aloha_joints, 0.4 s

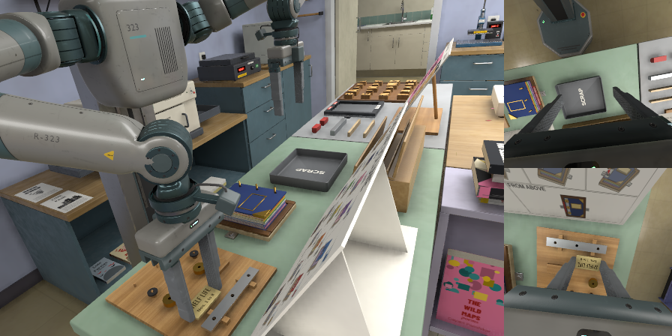R joints 86 59 -107 100 84 -70 -138, 574 -401 31, 0 0 -100, 1 -100 0, 59. L joints 115 37 -119 130 -83 68 -94, 459 166 191, 0 1 -100, 0 100 1, 121. Torso joints 783. Camera 891 -651 431, -53 73 -42, 83 54 -11
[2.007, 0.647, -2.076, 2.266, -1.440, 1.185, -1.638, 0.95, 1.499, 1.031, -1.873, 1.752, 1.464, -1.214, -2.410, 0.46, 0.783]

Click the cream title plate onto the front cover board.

[2.011, 0.648, -2.074, 2.265, -1.435, 1.187, -1.641, 0.95, 1.577, 1.015, -1.866, 1.841, 1.496, -1.292, -1.945, 0.38, 0.781]
